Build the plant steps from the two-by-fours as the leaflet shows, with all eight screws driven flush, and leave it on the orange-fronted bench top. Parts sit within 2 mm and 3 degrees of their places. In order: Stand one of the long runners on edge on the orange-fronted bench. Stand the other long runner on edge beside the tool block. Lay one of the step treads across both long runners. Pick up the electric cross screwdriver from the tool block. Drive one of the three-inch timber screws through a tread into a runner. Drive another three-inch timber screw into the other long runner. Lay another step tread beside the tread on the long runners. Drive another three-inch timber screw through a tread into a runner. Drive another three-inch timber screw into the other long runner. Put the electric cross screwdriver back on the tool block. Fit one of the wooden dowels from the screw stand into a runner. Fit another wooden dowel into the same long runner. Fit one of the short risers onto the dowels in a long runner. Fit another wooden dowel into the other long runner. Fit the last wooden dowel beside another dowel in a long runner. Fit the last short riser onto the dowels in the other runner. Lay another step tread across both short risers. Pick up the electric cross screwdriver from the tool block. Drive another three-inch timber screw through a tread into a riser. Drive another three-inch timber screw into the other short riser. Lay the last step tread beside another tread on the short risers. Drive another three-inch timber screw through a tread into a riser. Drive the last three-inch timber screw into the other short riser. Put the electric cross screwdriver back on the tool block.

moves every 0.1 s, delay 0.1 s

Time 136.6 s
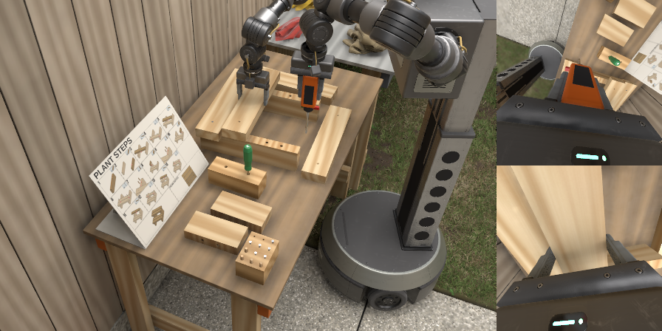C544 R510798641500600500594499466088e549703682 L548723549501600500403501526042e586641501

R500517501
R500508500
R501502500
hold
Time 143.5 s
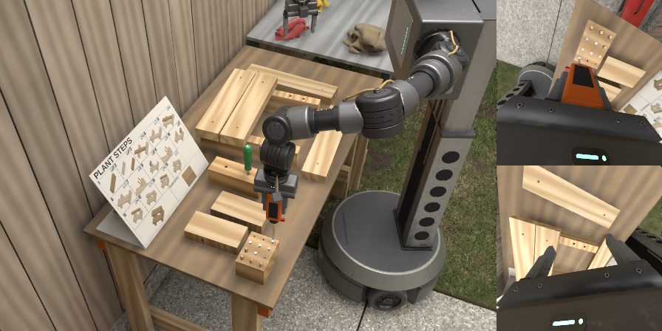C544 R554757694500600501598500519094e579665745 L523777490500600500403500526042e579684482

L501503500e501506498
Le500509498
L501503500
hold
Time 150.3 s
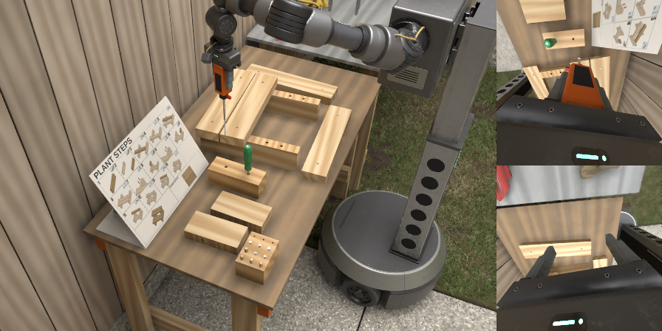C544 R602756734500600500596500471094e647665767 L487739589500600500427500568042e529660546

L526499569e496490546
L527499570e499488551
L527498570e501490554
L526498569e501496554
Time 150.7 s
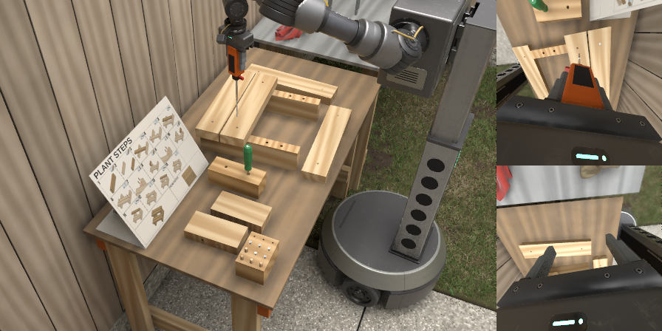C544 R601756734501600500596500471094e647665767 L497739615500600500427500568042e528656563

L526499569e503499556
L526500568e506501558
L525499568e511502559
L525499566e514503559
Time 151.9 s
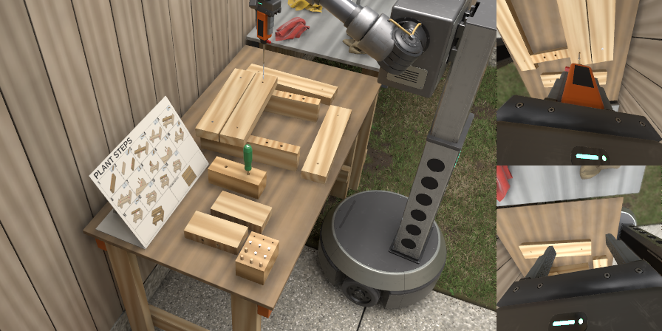C544 R602757734500600500596500471094e647665767 L521745676500600500427500568042e538661617

hold
hold
L499507500
L499517500
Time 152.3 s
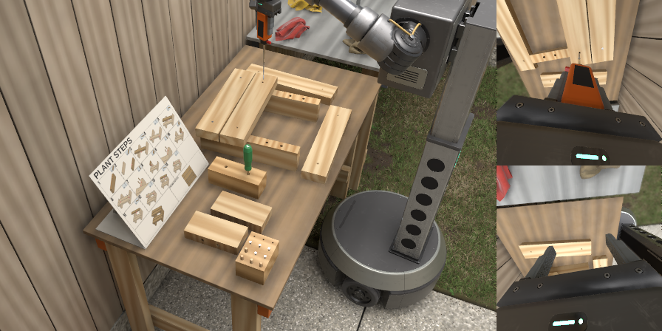C544 R602756734500600500596500471094e647665767 L521745676500600500427500568042e538661617

L499524499
L500523499
L500520499
L501517500
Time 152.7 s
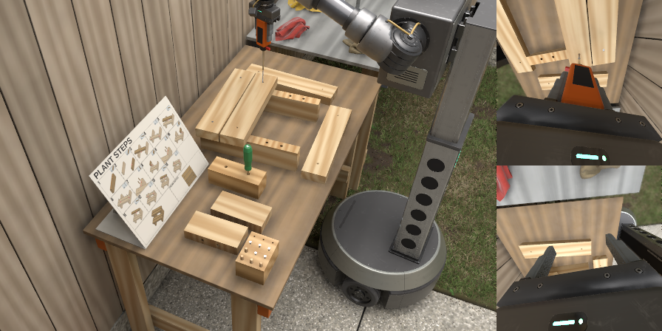C544 R601757734501600500596500471094e647665767 L520753676500600500427500568042e536666618

L501511500
L501507500
hold
hold
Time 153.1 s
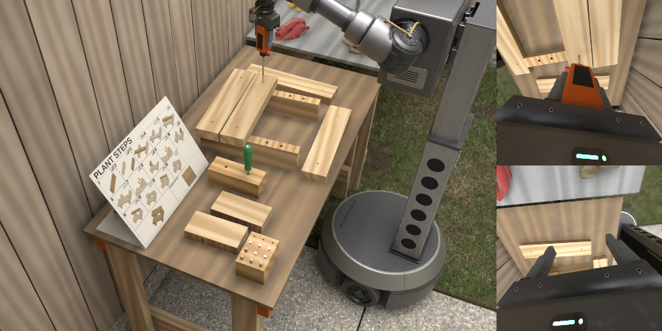C544 R602756734500600500596500471094e647665767 L520758676500600500427500568042e535670618

hold
hold
L500503500
L500506500
L500509500
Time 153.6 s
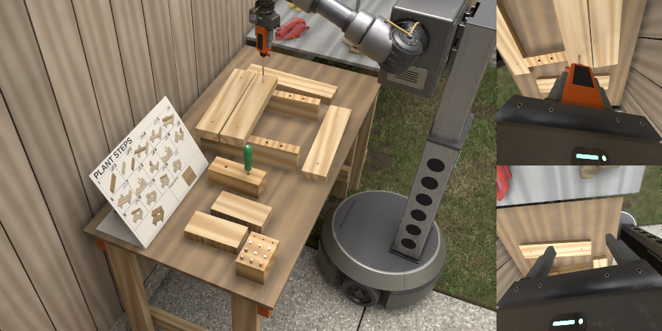C544 R602756734500600500596500471094e647665767 L520758676500600500427500568042e535670618

L500512499
L500514499
L499516499
L499518499
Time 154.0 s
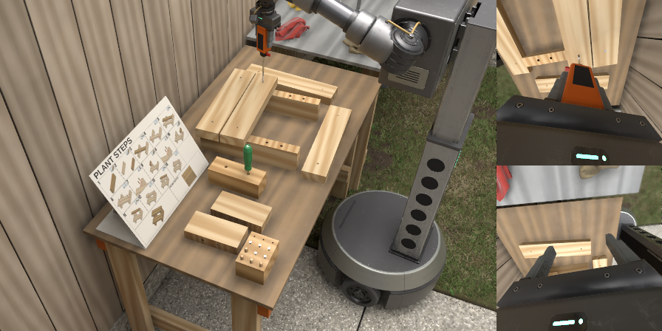C544 R602756734500600500596500471094e647665767 L521758676499600501426499568042e535670618

L499519499
L499519499
L498520500
L498520500
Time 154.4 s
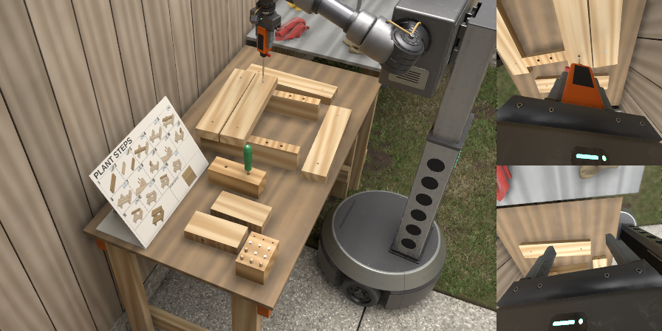C544 R602756734500600500596500471094e647665767 L521758676499600501426499567042e535671618

hold
hold
L499520500
hold
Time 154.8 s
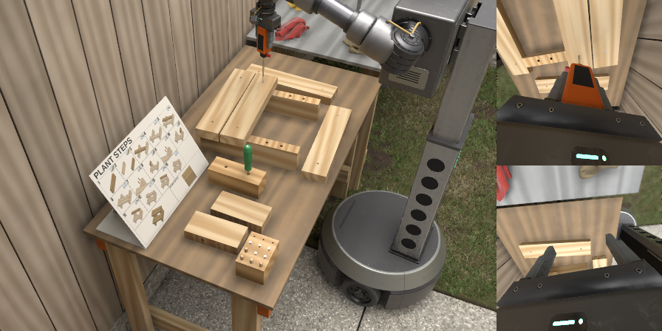C544 R602756734500600500596500471094e647665767 L521759676499600500426499567042e535671619

hold
L498520500
hold
hold
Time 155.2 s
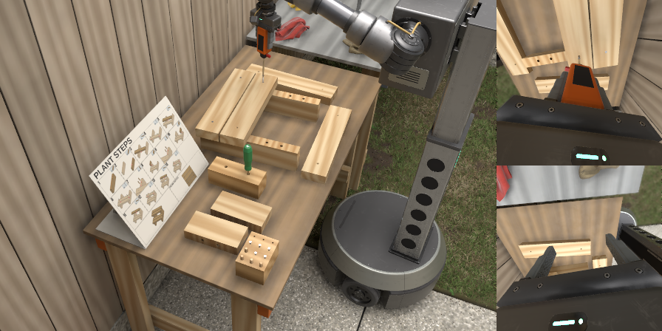C544 R602756734500600500596500471094e647665767 L521759676499600500426499567042e535671619

L498520500
hold
hold
L499520501
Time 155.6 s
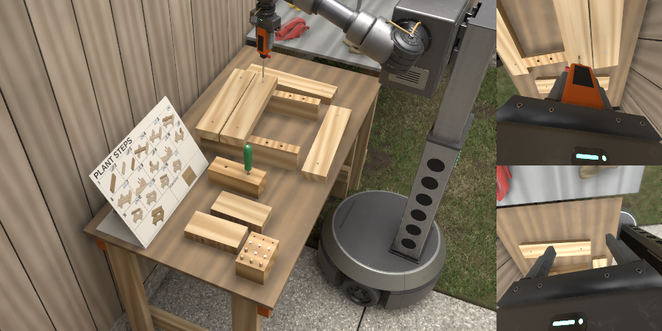C544 R602756734500600500596500471094e647665767 L521760676499600500426499567042e535672619

hold
hold
L498520500
hold
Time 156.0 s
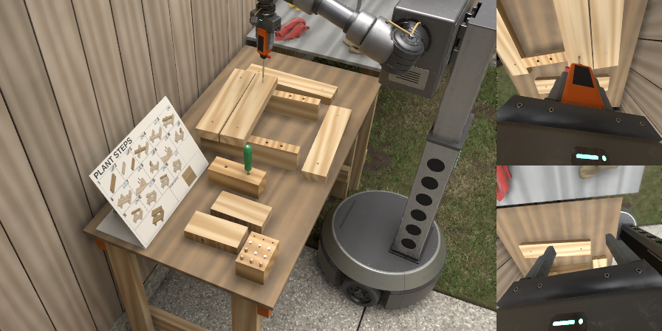C544 R602756734500600500596500471094e647665767 L521760676499600500426499567042e535672619

hold
L498520500
hold
hold
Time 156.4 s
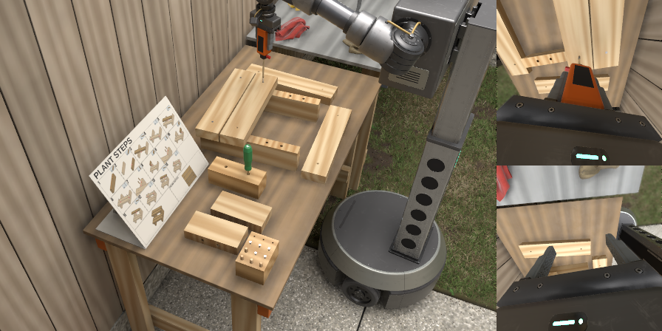C544 R602756734500600500596500471094e647665767 L521760676499600500426499567042e535672619

L499520501
hold
hold
L498520500
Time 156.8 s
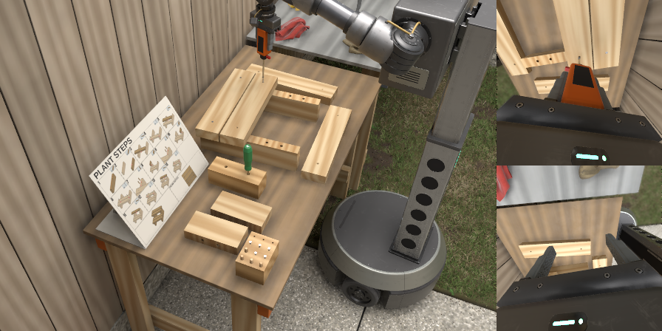C544 R602756734500600500596500471094e647665767 L521761676499600500426499567042e535672619

L498520500
hold
L498520500
hold
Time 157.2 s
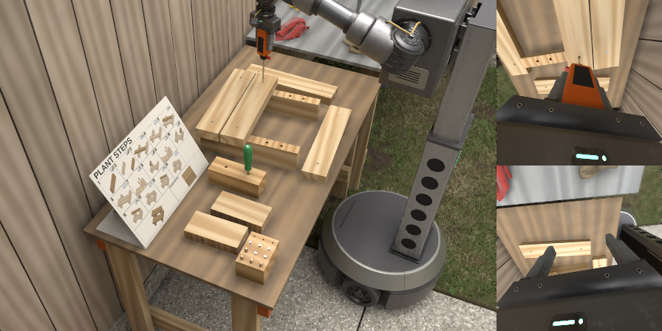C544 R602756734500600500596500471094e647665767 L521761676499600500426499567042e534673619

L499520500
L499520501
hold
L498520500
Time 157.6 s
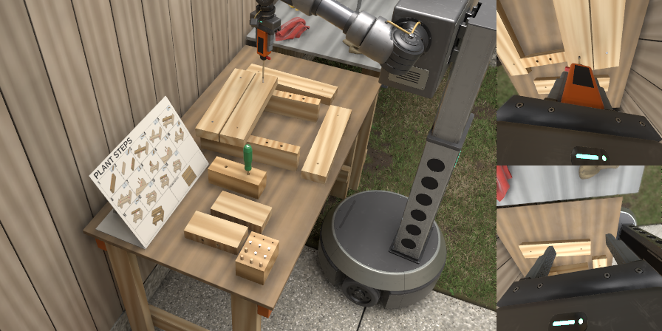C544 R602756734500600500596500471094e647665767 L521761676499600500425499567042e534673619

L498520500
L498520500
L499521500
hold
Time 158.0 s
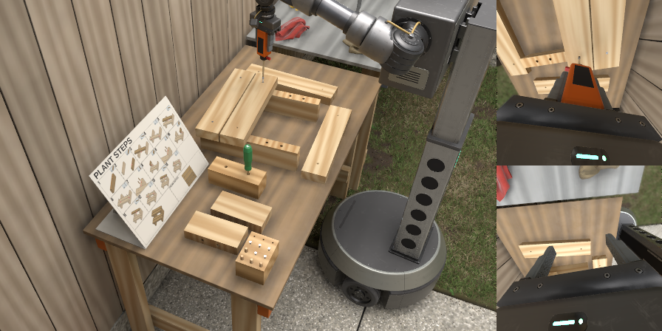C544 R602756734500600500596500471094e647665767 L521762676499600500425499567042e534673619

hold
hold
L498520501
hold
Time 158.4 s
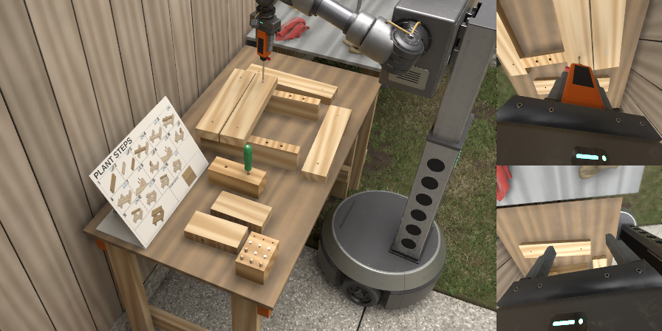C544 R602756734500600500596500471094e647665767 L521762676499600500425499567042e534673619

L499520500
L499520500
hold
L498520500
